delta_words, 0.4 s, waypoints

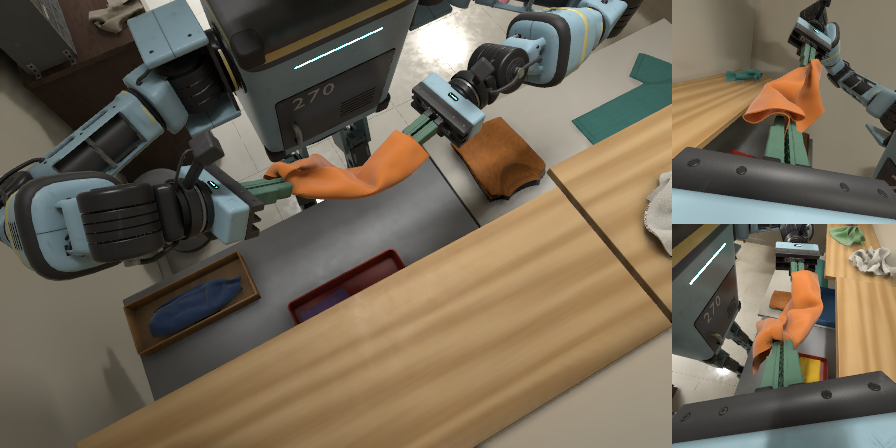R -105 502 256, 64 61 47, 71 -24 -66, 2. L 68 555 348, -77 8 -63, -63 0 77, 3. Base. Camera 1045, -5 93 37, 100 6 0

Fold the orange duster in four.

R down 43 away 2 tipaway 9 cw 1 tipright 2 open 1 L right 1 down 6 away 1 tipaway 9 cw 1 tipright 11 open 1 B500500500
